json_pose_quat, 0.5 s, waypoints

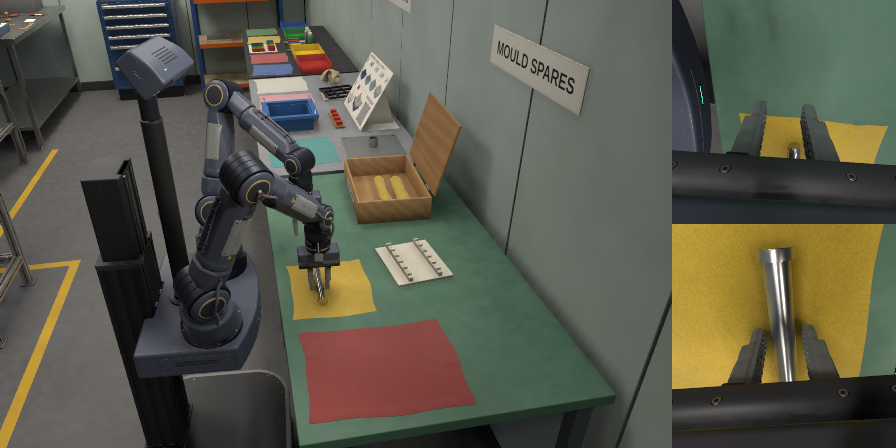R 353 -53 18, 0 0 -100, -100 -4 0, 33. L 320 125 91, 0 0 -100, 100 5 0, 31. Base. Camera 292 -1295 948, 8 86 -51, 99 -10 -2
{"right": {"position": [0.353, -0.053, 0.018], "rotation": [0.001, 0.722, -0.692, -0.002], "gripper": 0.033}, "left": {"position": [0.320, 0.125, 0.091], "rotation": [0.000, -0.691, -0.723, 0.002], "gripper": 0.031}, "base": [0.000, 0.000, 0.000]}

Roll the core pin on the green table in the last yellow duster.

{"right": {"position": [0.337, -0.074, 0.050], "rotation": [0.001, 0.723, -0.691, -0.003]}, "left": {"position": [0.316, 0.109, 0.086]}}
